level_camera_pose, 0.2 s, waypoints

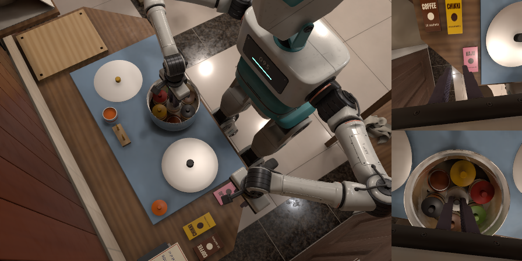R -14 1188 595, 0 100 0, -57 0 82, 16. L 213 1107 203, 0 100 0, -57 0 82, 28. Base. Camera 1259, 6 93 37, 100 -6 0
R497797399500600500443500582016 L553777301500600500443500582028 B500500500

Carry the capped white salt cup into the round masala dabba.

R497798399500600500443500582028
